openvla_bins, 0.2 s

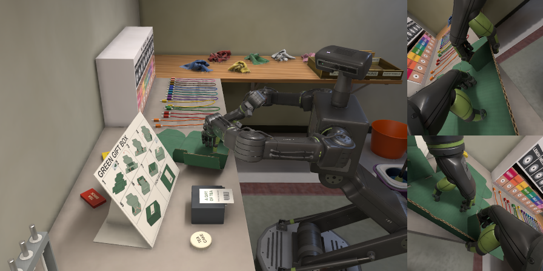R 118 0 1558, -4 86 51, -97 -15 18, 47, tips 14 15 124, 21 77 125, 4 77 125, -13 78 122, -28 79 109. L 45 65 1507, -3 87 49, 7 49 -87, 68, tips 15 -6 124, 21 -88 126, 4 -89 125, -13 -89 121, -27 -91 108. Base. Camera 804, 2 -87 -49

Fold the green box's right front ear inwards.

128 129 123 127 129 127 113 128 123 128 128 128 128 128 128 128 128 128 128 128 128 128 128 128 128 128 128 128 181 128 128 128 128 128 128 128 128 128 128 128 128 128 128 128 128 128 128
